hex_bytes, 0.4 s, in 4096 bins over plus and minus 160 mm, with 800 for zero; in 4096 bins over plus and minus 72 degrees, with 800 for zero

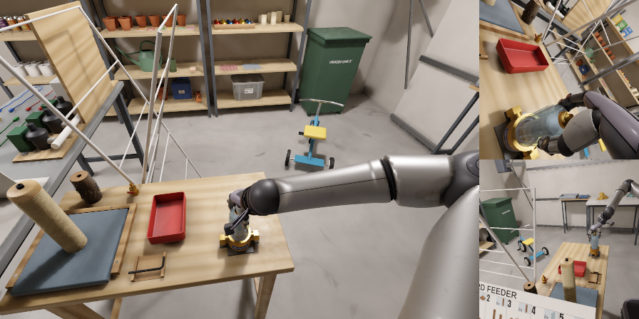R -2 508 348, 1 100 -1, -46 1 89, 48, tips 13 9 105, 20 71 105, 5 70 105, -9 36 47. Base. Camera 651, 0 66 75, 100 0 0

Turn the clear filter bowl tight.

800800800802809D3C96D8148A77C97FF7BA7F47F97B77F3800800800800800800
